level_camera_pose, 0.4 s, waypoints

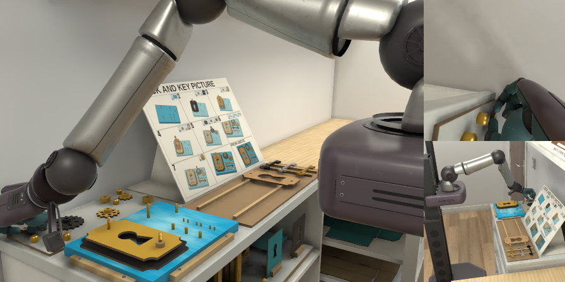R -361 338 724, -15 70 70, -98 0 -21, 3, tips 17 33 107, 18 58 108, 7 43 72, -10 40 65, -21 40 58. Base. Camera 346, 0 22 98, 100 0 0
R410585431485570570402500479003t500500500i500500500m500500500r500500500l500500500 B500500500

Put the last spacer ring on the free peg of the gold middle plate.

R410585431485570570402500479009t499495501i499504501m500500501r500500501l499500500
